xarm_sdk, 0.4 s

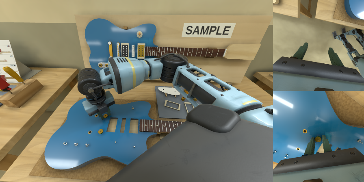R 465 -37 904, 0 0 -100, 8 -100 0, 24. L 354 400 1031, 0 0 -100, -59 -81 0, 70. Base. Head -32 45. Camera 187 -43 1302, 60 -37 -71, -53 -85 0
right.set_servo_cartesian([465.0, -36.6, 904.1, -180.0, 0.1, 4.5])
right.set_gripper_position(189)
left.set_servo_cartesian([354.4, 399.7, 1031.4, -179.9, 0.3, -36.3])
left.set_gripper_position(537)
base.move(0.0, 0.0, 0.0)
head.move(-31.9, 45.0)

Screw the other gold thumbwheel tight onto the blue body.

right.set_servo_cartesian([465.0, -36.4, 903.8, -180.0, 0.1, 58.9])
left.set_servo_cartesian([354.5, 399.6, 1031.5, -179.9, 0.3, -36.3])
left.set_gripper_position(534)
head.move(-31.8, 45.0)
